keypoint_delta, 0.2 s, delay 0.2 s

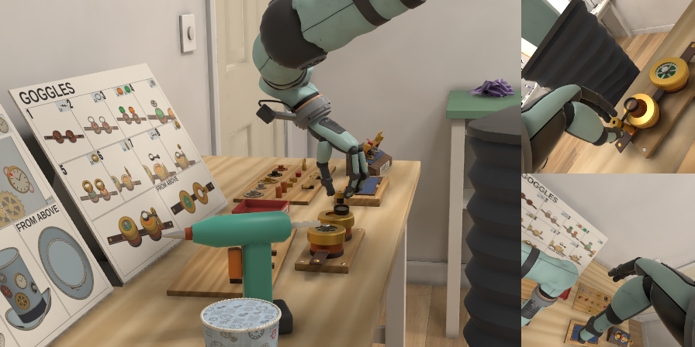R 128 -32 1240, 0 100 0, -81 0 58, 81, tips 13 -10 103, 18 89 104, 3 90 105. L 116 295 1170, -1 100 0, -89 -1 45, 17, tips 13 -24 105, 20 -53 105, 6 -54 105. Camera 374, -1 22 98, 100 3 0

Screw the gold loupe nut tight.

R500500499501500500501499500 L499500499500500469501500532t501500500i500500500m500500500
